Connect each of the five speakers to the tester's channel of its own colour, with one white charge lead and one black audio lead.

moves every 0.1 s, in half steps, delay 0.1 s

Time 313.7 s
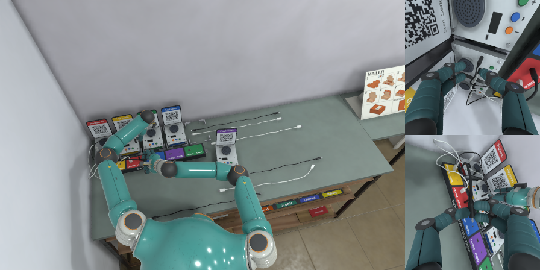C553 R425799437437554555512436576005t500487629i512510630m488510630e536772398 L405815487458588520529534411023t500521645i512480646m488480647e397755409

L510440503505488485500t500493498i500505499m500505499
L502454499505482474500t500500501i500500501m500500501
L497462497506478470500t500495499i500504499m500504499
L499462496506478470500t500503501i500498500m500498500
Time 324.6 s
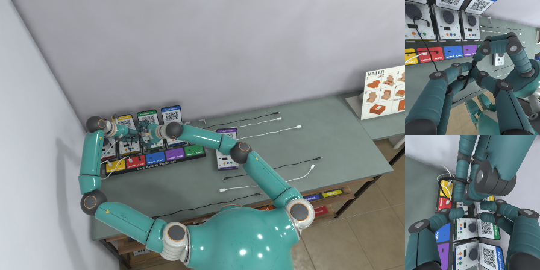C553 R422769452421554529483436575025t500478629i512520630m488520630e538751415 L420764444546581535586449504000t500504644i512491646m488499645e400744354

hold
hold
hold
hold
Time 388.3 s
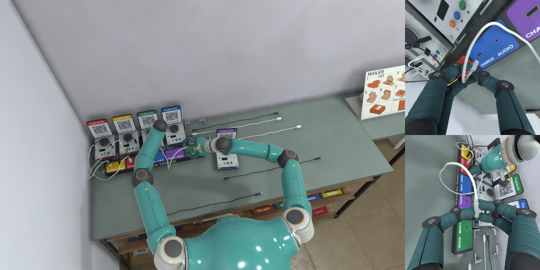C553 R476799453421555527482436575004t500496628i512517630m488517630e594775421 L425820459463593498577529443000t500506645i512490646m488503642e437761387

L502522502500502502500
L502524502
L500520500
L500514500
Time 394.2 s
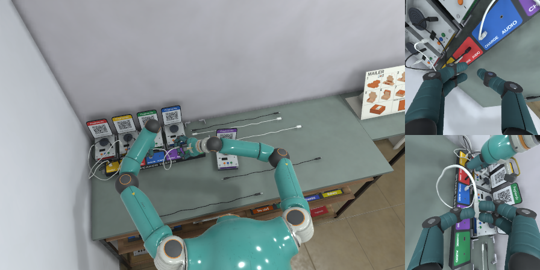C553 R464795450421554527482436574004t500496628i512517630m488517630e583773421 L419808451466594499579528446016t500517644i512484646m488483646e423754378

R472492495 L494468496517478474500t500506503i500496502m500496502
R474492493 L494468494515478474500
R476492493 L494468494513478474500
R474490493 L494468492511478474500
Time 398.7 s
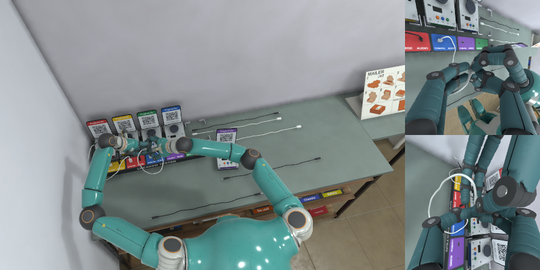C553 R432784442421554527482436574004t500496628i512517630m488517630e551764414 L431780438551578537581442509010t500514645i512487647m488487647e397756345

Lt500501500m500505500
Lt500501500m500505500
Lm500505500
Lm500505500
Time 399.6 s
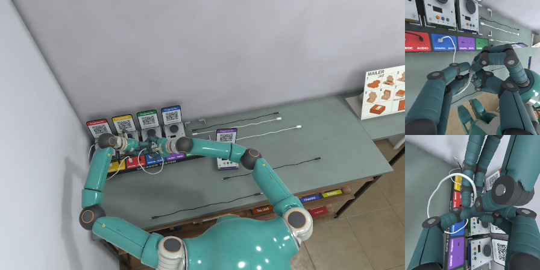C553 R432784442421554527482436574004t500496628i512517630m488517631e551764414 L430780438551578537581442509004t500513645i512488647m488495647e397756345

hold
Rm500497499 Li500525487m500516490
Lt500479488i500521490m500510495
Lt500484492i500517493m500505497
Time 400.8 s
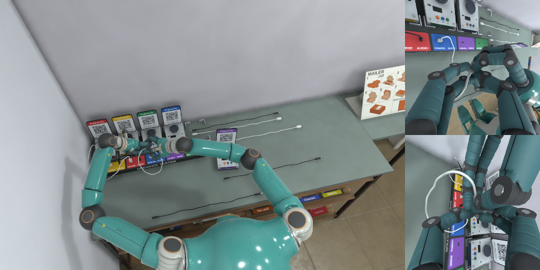C553 R432784442421554527482436574004t500496628i512517629m488517630e551764414 L431780438551578537581442509000t500509644i512488647m488504643e397756345

Rt500498500i500502500m500502500 Lt500488494i500514494m500503498
Rt500496500i500504500m500504500
Rt500495500i500505500m500505500
Rt500485501i500506500m500506500 Li500514495m500504498
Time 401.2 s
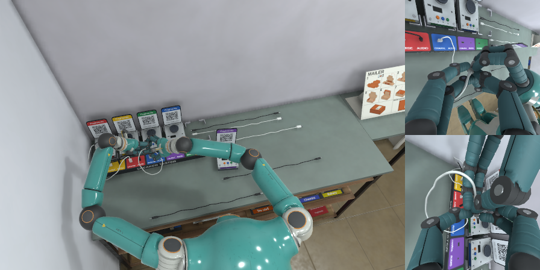C553 R432784442421554527482436574010t500493629i512519630m488520631e551764414 L431780438551578537581442509000t500509644i512488647m488503643e397756345

Rt500487501i500503501m500502500
Ri500499501m500498500
Ri500497501m500497500
hold
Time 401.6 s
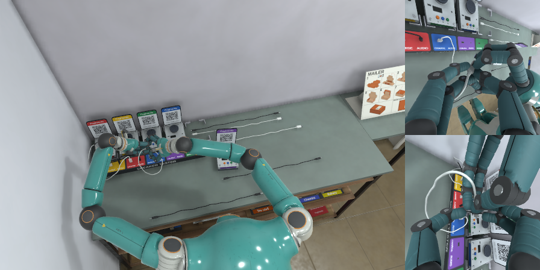C553 R432784442421554527482436574026t500480630i512523630m488523631e551764414 L431780438551578537581442509000t500509644i512488647m488503643e397756345

hold
B500501496
B502505484
B505511468
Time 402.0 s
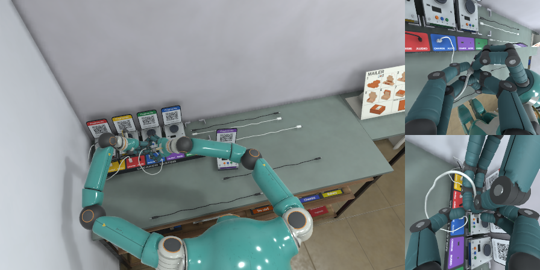C553 R433784443421554528482436575025t500479630i512520631m488520630e551764414 L432780439552578536581442508000t500509644i512488647m488503643e397756346

B507517453
R496502504500500500500 B509520442
B510522435
B510523433
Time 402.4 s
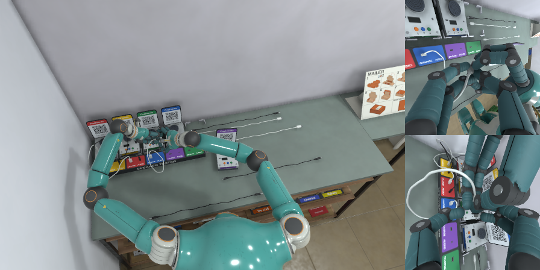C553 R446784459426554540494436576025t500479630i512520631m488520630e558764412 L443780454557578528581442496000t500509644i512488647m488503643e396756365

B509522436
B508519444
B506514456
B504509471
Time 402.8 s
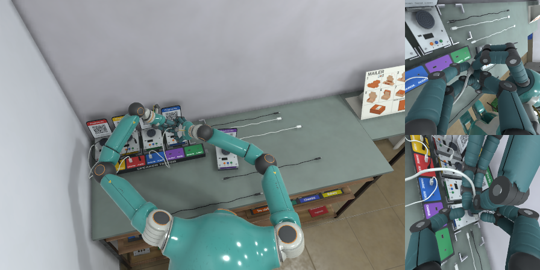C553 R464784474435554553508436576025t500479630i512520631m488520630e566764408 L461780471561578517579442481000t500509644i512488647m488503643e398756392

B502504487
R501500497
hold
hold
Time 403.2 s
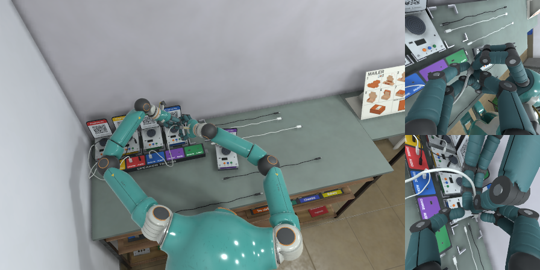C553 R469784477437554555511436576025t500479630i512520631m488520630e569764406 L466780473561578515579442478000t500509644i512488647m488503643e400756400

hold
hold
R525506499 L500500500476468494500
R554512497 L500500500451438488500
R579514488 L500498500444428487500
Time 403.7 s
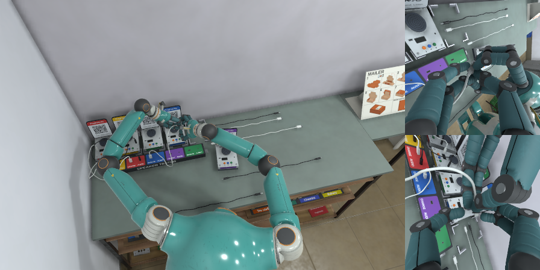C553 R472785477437554555511436576025t500479630i512521631m488520630e575765406 L466780473561577515579438498000t500509644i512488647m488503643e400755400

R592510477 L502498499443426485500t500485493i500516493m500507497
R594508467 L500500500441426485500t500482490i500519491m500509495
R592504460 L500500500441426485500t500479488i500521490m500511494
R592502455 L500500500444426487500t500477486i500523489m500513492
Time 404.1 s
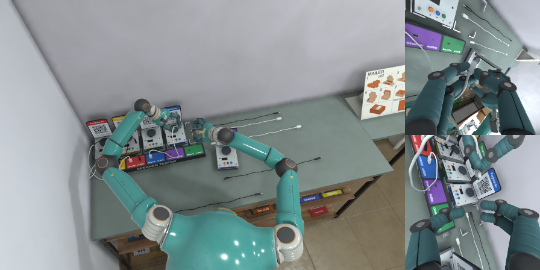C553 R490787472437554556511435575025t500479630i512520631m488520630e591768404 L466780473561577515559442557000t500509644i512488647m488504643e400753399

R591498451 L500500500444426487500t500474484i500525487m500514491
R588496448 L500500500441426485500t500473483i500526486m500515490
R585494447 L500500500441426485500m500514491
R584494443 L500498500443426485500
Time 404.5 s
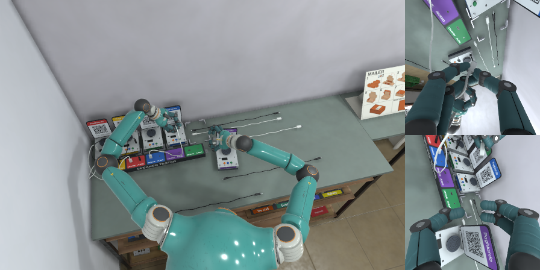C553 R512787460437554556511435575025t500479630i512520631m488520630e617768394 L466780473561577515503479598000t500508644i512488647m488505642e400751399

R581492442 L499498498444426487500e499482496
R580490440 L499500498442426487500
R577492442498500501500 L502500499441426485500
R563492451 L500500500443426485500
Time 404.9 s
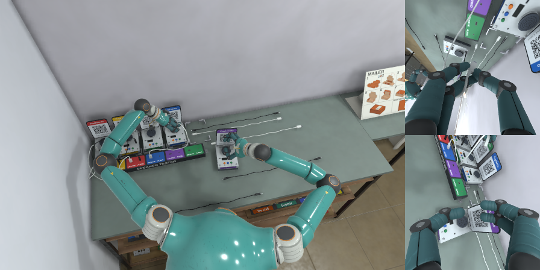C553 R528785448437554556511435575025t500479630i512520631m488520630e630766383 L466780473561578515455518588000t500508644i512488647m488505642e399748398

R543494465 L497502503446430488500
R521498482 L490514512465454492500
L482530521485478499500
L477536525489480506500t500479487i500523489m500510494
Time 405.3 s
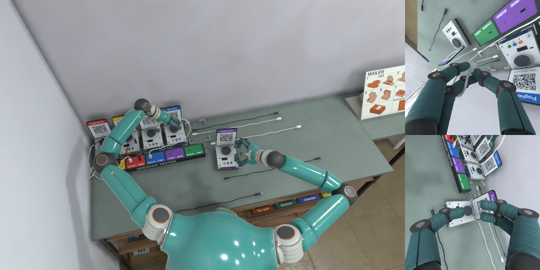C553 R538784440437554556511436576025t500479630i512520631m488520630e640764373 L465781474561578516426549546000t500508644i512488647m488505642e400747398

L479534525486474509500t500484492i500518492m500506497
L481530524486470509500t500489495i500514494m500502499
L479532525486470509500
L480534527486470509500
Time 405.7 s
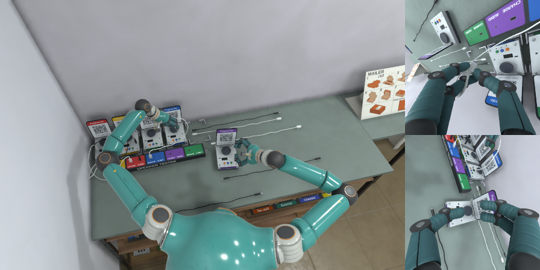C553 R538784440437554555511436576025t500479630i512520631m488520630e640764373 L460789480553583518417548527000t500508644i512488647m488504643e402748401

L480534527486468509500
L481532524489466510500
L482534521491468510500
L480534522492468507500
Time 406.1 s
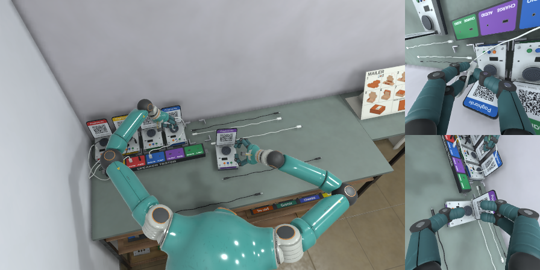C553 R538784440437554555511436576025t500479630i512520631m488520630e640764373 L456796486543588521410543501000t500509645i512488647m488504643e405749404

L481536524492466507500
L483536523492466507500
L482534521493466509500
L482536521495466508500e518500515
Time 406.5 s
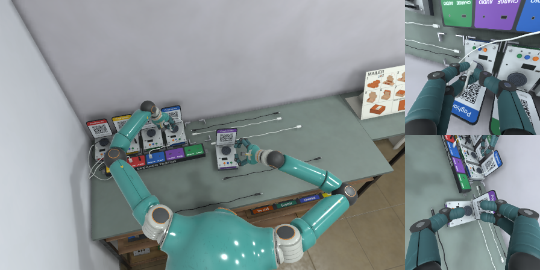C553 R538784440437554555511436576025t500479630i512520631m488520630e640764373 L451804491532592524411538475000t500509645i512488647m488504643e408751406

L484538521496466508500
L485540518496466508500
L485540518496468506500
L490538514498476505500
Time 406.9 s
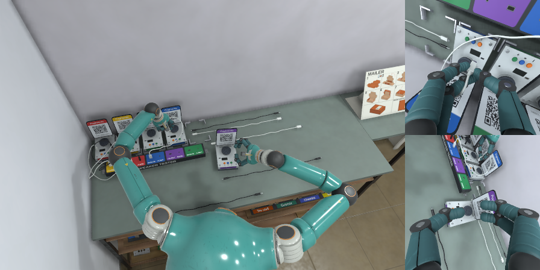C553 R538784440437554555511436576025t500479630i512520631m488520630e640764373 L447813495519594527418531451000t500509645i512488647m488504643e412752409

L494534507499486503500
L497520503501494502500
L498506501
L500500500500500500500
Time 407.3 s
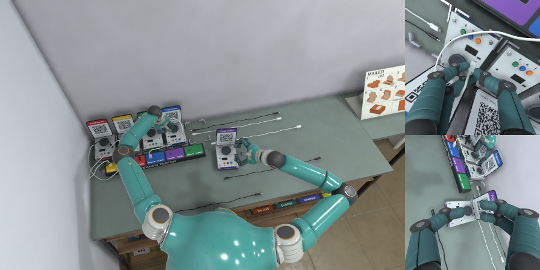C553 R538784440437554555511436576025t500479630i512520631m488520630e640764373 L446820498514595528425528441000t500509645i512488647m488504643e415754411

hold
hold
hold
L499506496512502510500
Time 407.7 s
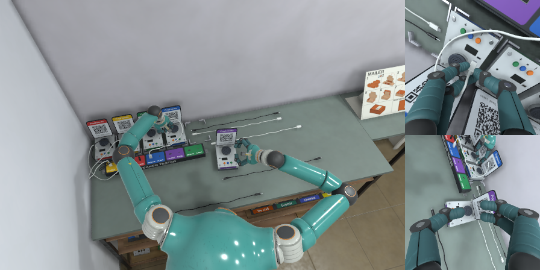C553 R538784440437554555511436576025t500479630i512520631m488520630e640764373 L446820498514595528425528441000t500509645i512488647m488504643e415754411

L499514492523504517500
L502516493517504511500
L501516497506500504500
L500514500
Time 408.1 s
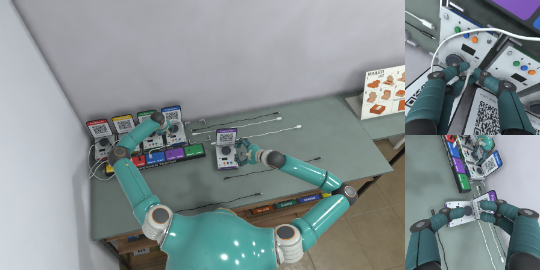C553 R538784440437554555511436576025t500479630i512520631m488520630e640764373 L445822497507592538421528445000t500509645i512488647m488504643e411753409

L500510500500500500500
R500498500
hold
hold
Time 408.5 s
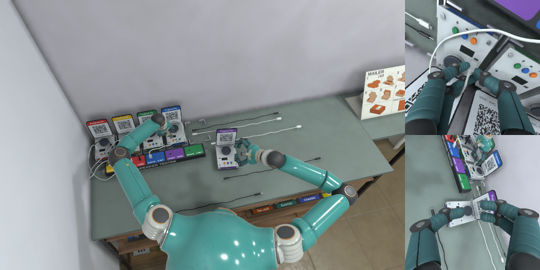C553 R538784440437554555511436576025t500479630i512520631m488520630e640764373 L445824497506592538421528445000t500509645i512488647m488504643e411754409

hold
L500506500
L499512498
L498512501
L498510505
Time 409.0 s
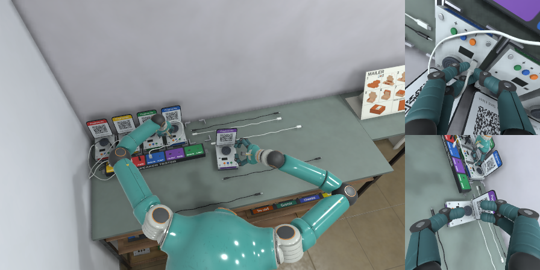C553 R538784440437554555511436576025t500479630i512520631m488520630e640763373 L445826496506592538421528445000t500509645i512488647m488504643e411754409

L500506504
hold
hold
L499504503
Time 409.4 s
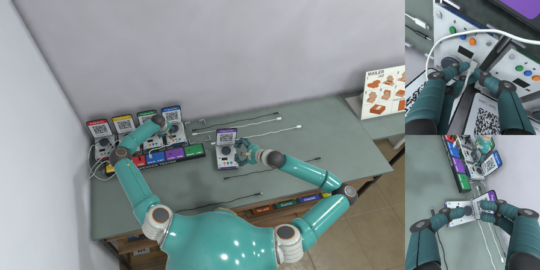C553 R538784440437554555511436576025t500479630i512520631m488520630e640763373 L445827497506592538421528445000t500509645i512488647m488504643e411755409

L499506503
L499506503500502500500
Lt500485492i500517493m500506497
Lt500482490i500519492m500509495
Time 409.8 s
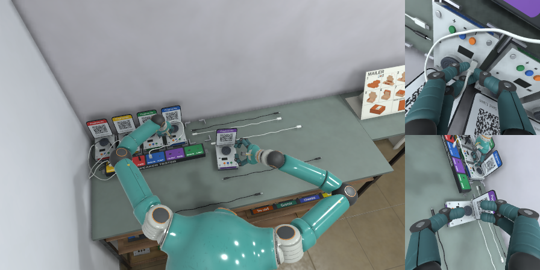C553 R538784440437554555511436576025t500479630i512520631m488520630e640763373 L445827498507592538421528446000t500509644i512488647m488503643e412756409

Lt500479488i500521490m500511494
L500504500t500476485i500525488m500514492
L501506497t500474483i500527486m500515490
L500508496
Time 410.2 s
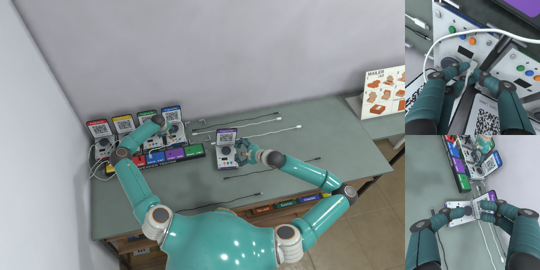C553 R538784440437554555511436576025t500479630i512520631m488520630e640763373 L445827497507592538421528446000t500508644i512488647m488505643e412756409

Lm500514491
hold
hold
L497510499
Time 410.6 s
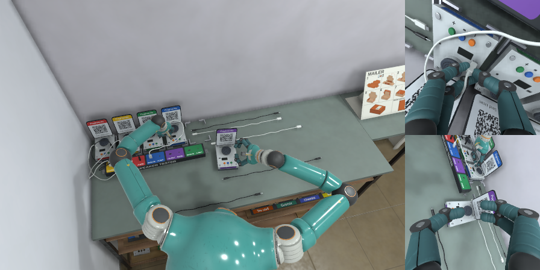C553 R538784440437554555511436576025t500479630i512520631m488520630e640763373 L445827497507592538421528446000t500507643i512487647m488506642e411756409

L497514499
L497516497
L497518497
L495520498
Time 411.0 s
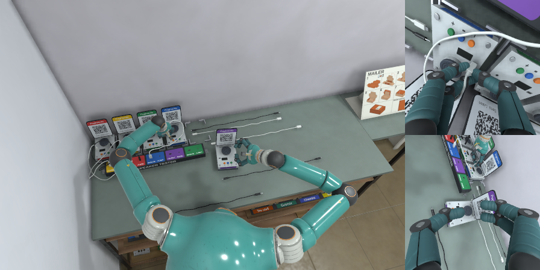C553 R538784440437554555511436576025t500479630i512520631m488520630e640763373 L445828497507592539421529446000t500506643i512487647m488506642e411756409

L495520498
L495518498
hold
hold
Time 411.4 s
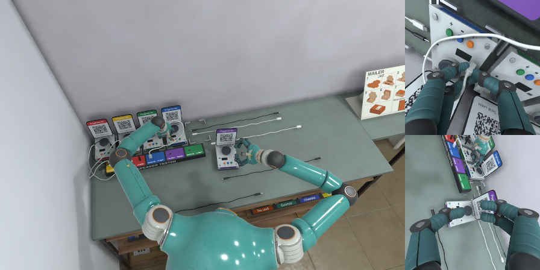C553 R538784440437554555511436576025t500479630i512520631m488520630e640763373 L445829497507592539421529446000t500506642i512487647m488506642e411756409

hold
hold
hold
hold
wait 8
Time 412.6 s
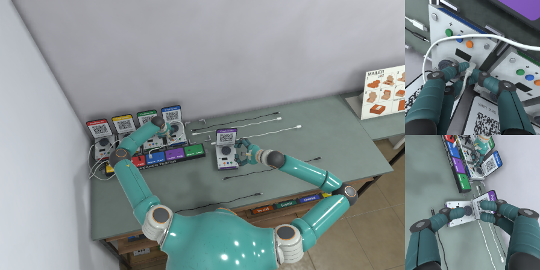C553 R538784440437554555511436576025t500479630i512520631m488520630e640763373 L445829497507592539421529446000t500506642i512486647m488506642e411757409

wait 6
L495518498
L493518498
hold
hold
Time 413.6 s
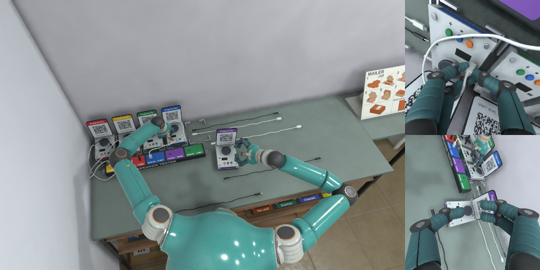C553 R538784440437554555511436576025t500479630i512520631m488520630e640763373 L445829497507592539421529446000t500506642i512486647m488506642e411757409

L496512500
L497506499
L498500501
L498498501
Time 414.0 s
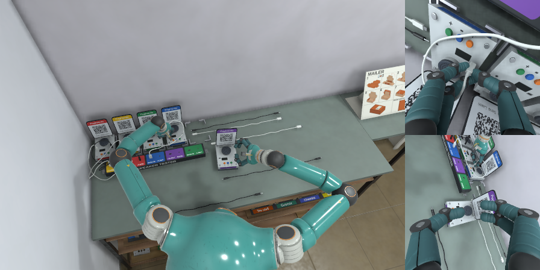C553 R538784440437554555511436576025t500479630i512520631m488520630e640764373 L445829497507592539421529446000t500506642i512486647m488506642e411757409

L498496501
Lt500478487i500526488m500512493
Lt500477486i500527487
Lt500482490i500523490m500509495
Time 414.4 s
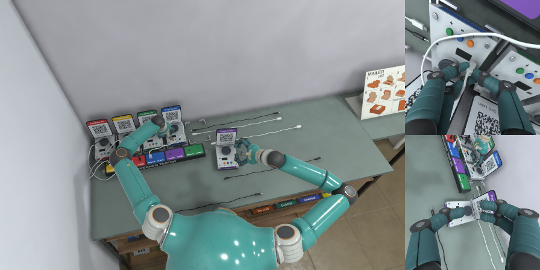C553 R538784440437554555511436576025t500479630i512520631m488520630e640763373 L445829497507592538421528446000t500506643i512487647m488506642e411756409

Lt500487494i500518493m500505498
Lt500490496i500515494m500502499
hold
hold
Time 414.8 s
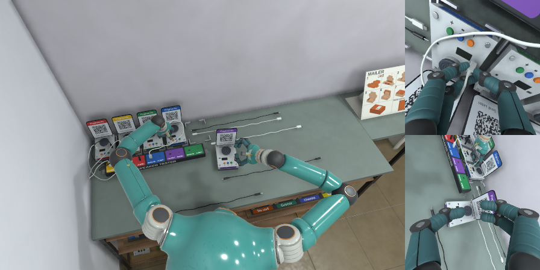C553 R538784440437554555511436576025t500479630i512520631m488520630e640763373 L445828497507592538421528446000t500508644i512487648m488505643e411756409

hold
L499504498
L499508498
Lt500495497i500509496m500496501
R500502500 Lt500506500i500499498m500484503
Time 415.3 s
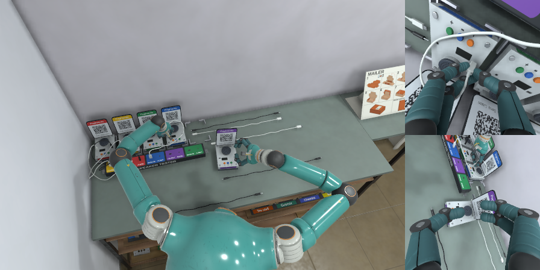C553 R538784440437554555511436576025t500479630i512520631m488520630e640763373 L444828497507592538421528446000t500508644i512487648m488504643e411756409

Lt500514501i500492499m500480503
Lt500516502i500491500m500479503
Li500491500m500484501
Lt500505500i500496500
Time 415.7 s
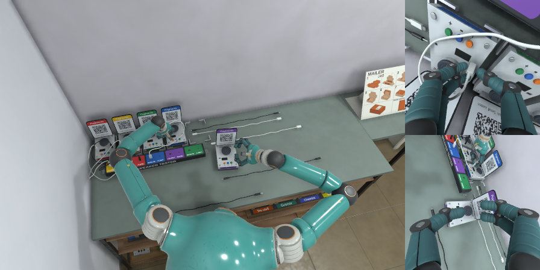C553 R538784440437554555511436576025t500479630i512520631m488520630e640764373 L444829497506592538421528446017t500519645i512482647m488487646e411757409

Lt500501500m500495500
hold
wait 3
L500502500
hold
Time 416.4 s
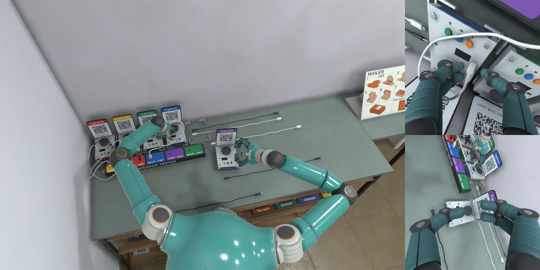C553 R538784440437554555511436576025t500479630i512520631m488520630e640763373 L445829497507592538421528446028t500523645i512477647m488478646e411757409

L500502500
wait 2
R500498500 L502484499
R500496500 L503466497
R500494500 L505454492
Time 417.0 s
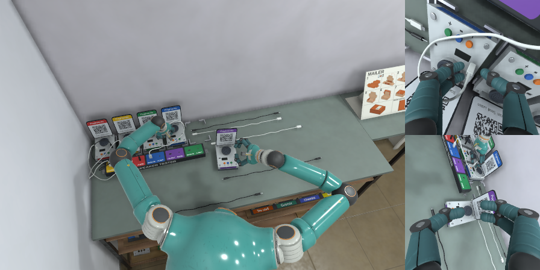C553 R538784440437554555511436576025t500479630i512520631m488520630e640763373 L445828497507592538421528446028t500523645i512477647m488478646e411756409

R500494500 L512450487
R501494502 L518452479
R503494501 L522454473e488468485
R502492499 L521448475500500500500e491466486
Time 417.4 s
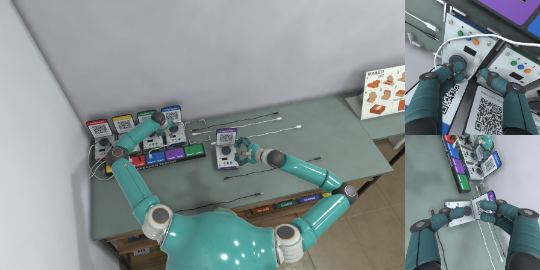C553 R538782440437554555511436576025t500479630i512520631m488520630e640762373 L448817493506592538421528446028t500523645i512477647m488478646e408749406

R499492498 L518436480499502498500
R500494500 L508438486499516496500
R500492500 L500440496497530492500
R500494500 L497444497497534491500
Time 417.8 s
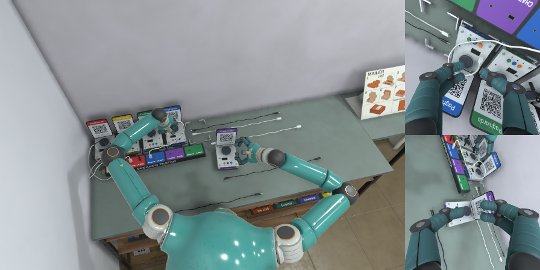C553 R538781440437554555511436576025t500479630i512520631m488520630e640762373 L451805489510592538418529450028t500523645i512477647m488478646e407744404

R500494500 L499446496496534489500
R500492500 L499446496498534488500
R501492502 L500446494500534489500
R500494500 L499446492502536489500
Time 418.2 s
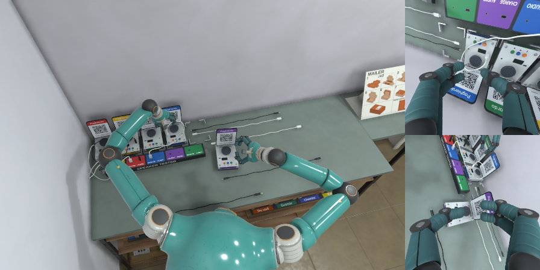C553 R538779440437554555511436576025t500479630i512520631m488520630e640761373 L451793488526591531411535472028t500523645i512477647m488478646e405743402

R500494500 L499448492501534487500
R500494500 L500448489503534486500
R500492500 L502448489506534487500
R500492500 L501448487506532487500
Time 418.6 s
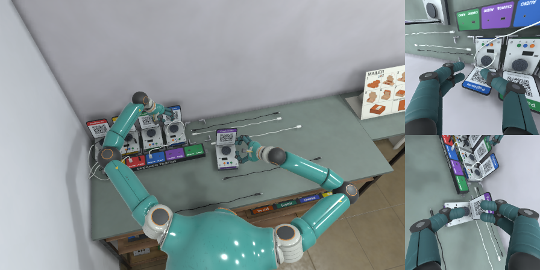C553 R538778440437554555511436576025t500479630i512520631m488520630e640760373 L451780486543587524411545497028t500523645i512477647m488478646e405742402

R500492500 L501448485505532485500
R500494500 L502450482507532485500
R500494500 L503452480509532484500
R500494500 L502454476511532483500
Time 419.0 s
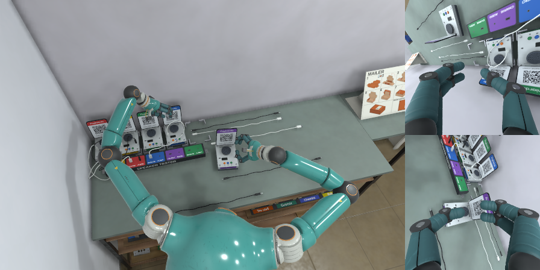C553 R538776440437554555511436576025t500479630i512520631m488520630e639759374 L452769482557581517418553521028t500523645i512477647m488478646e405741402

R500492500 L503456473509528484500
R500494500 L504460475507520489500
R502494499 L504468477509516495500
R502494499 L503482486530536502500
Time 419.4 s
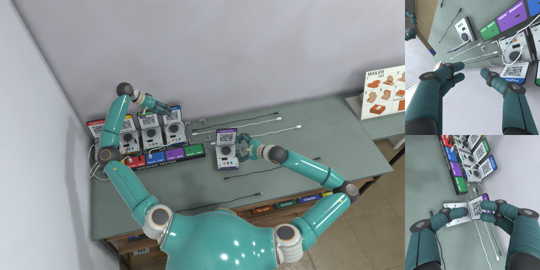C553 R538774440437554555511436576025t500479630i512520631m488520630e639758374 L453758476568572509431559542028t500523645i512477647m488478646e404740401

R500492500500498500500 L500494496555560505500
R501494502 L500502500565572508500
R501494502 L500504500567572509500
R500492500 L501502502569572508500
